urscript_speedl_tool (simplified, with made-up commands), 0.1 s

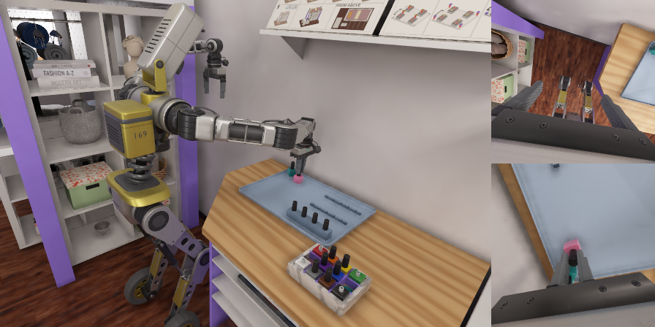R 271 563 1131, 0 100 0, -76 0 -66, 16. L -133 294 1365, 0 100 0, 69 0 -72, 110. Base. Camera 628, 2 43 90, 100 -5 0

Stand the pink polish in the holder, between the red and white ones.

right: speedl(in_tool([0.000, 0.000, -0.060, 0.00, 0.00, 0.00]), a=5)
right: rq_move(255)
left: speedl(in_tool([0.000, 0.000, 0.000, 0.00, 0.00, 0.00]), a=5)
left: rq_move(0)
set_base([0.000, 0.000, 0.00])
